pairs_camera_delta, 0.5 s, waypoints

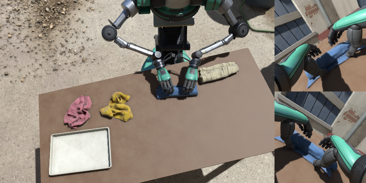R 214 -24 1446, 33 80 50, 12 49 -87, 62, tips 15 8 125, 21 85 125, 4 85 125, -13 85 122, -28 88 109. L 304 -23 1439, -19 82 54, 22 -51 84, 64, tips 15 -7 124, 21 -86 125, 4 -86 125, -13 -86 121, -27 -88 109. Base. Camera 2154, -7 -42 -91

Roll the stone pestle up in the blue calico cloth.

R: position x=+0 y=+3 z=+1 rotation rx=+17.6 ry=-0.8 rz=-0.9 thumb thumb_x=+0 thumb_y=+0 thumb_z=+0 index index_x=+0 index_y=+0 index_z=+0 middle middle_x=+0 middle_y=+0 middle_z=+0 ring ring_x=+0 ring_y=+1 ring_z=+0 little little_x=-1 little_y=+0 little_z=+0 | L: position x=+0 y=+3 z=+0 rotation rx=+17.1 ry=-0.5 rz=-1.2 grip=-1 thumb thumb_x=+0 thumb_y=+0 thumb_z=+0 index index_x=+0 index_y=+0 index_z=+0 middle middle_x=+0 middle_y=+0 middle_z=+0 ring ring_x=+0 ring_y=+0 ring_z=+0 little little_x=+0 little_y=-1 little_z=+0 | base forward=+0 left=+0 turn_left=+0.0
